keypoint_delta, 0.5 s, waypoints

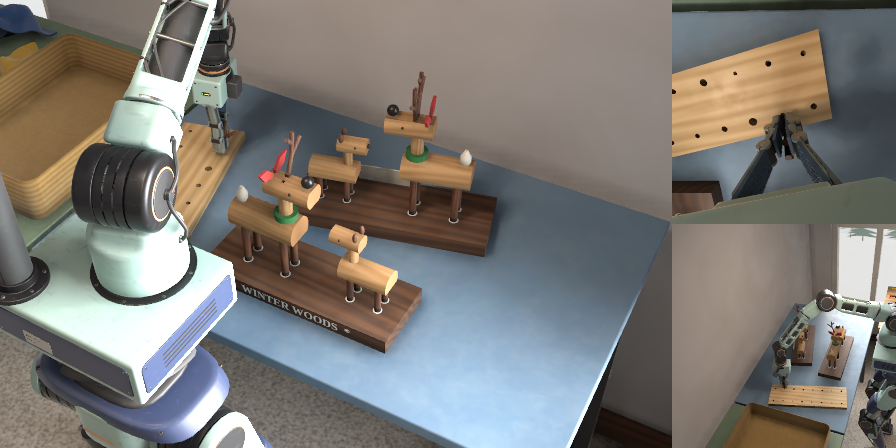R -263 1157 1507, -4 100 2, 27 0 96, 7. Base. Camera 1208, -1 68 73, 100 2 0

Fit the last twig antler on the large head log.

R532331424496501508511501484 B500500500
